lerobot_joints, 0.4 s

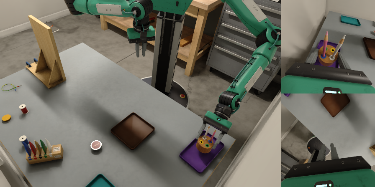R joints 78 17 -77 98 80 -100 44, 545 8 1074, -1 1 -100, 57 -82 -1, 17. L joints 45 52 -71 76 40 -11 30, 744 383 850, 80 -26 -54, -31 -95 -1, 64. Torso joints 736. Base. Camera 1304 264 1618, -67 -22 -71, -34 94 3
{"right_j1.pos": 77.9, "right_j2.pos": 17.0, "right_j3.pos": -77.0, "right_j4.pos": 98.1, "right_j5.pos": 80.0, "right_j6.pos": -100.3, "right_j7.pos": 43.9, "right_grip.pos": 15, "left_j1.pos": 45.1, "left_j2.pos": 52.4, "left_j3.pos": -70.9, "left_j4.pos": 76.4, "left_j5.pos": 40.1, "left_j6.pos": -11.2, "left_j7.pos": 29.6, "left_grip.pos": 58, "t1.pos": 736.1, "forward.pos": 0.0, "left.pos": 0.0, "turn_left.pos": 0.0}

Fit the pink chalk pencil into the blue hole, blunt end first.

{"right_j1.pos": 77.9, "right_j2.pos": 17.0, "right_j3.pos": -77.0, "right_j4.pos": 98.1, "right_j5.pos": 80.0, "right_j6.pos": -100.3, "right_j7.pos": 43.9, "right_grip.pos": 15, "left_j1.pos": 43.6, "left_j2.pos": 50.7, "left_j3.pos": -70.6, "left_j4.pos": 73.6, "left_j5.pos": 39.3, "left_j6.pos": -9.2, "left_j7.pos": 29.2, "left_grip.pos": 49, "t1.pos": 736.1, "forward.pos": 0.0, "left.pos": -0.1, "turn_left.pos": 0.0}
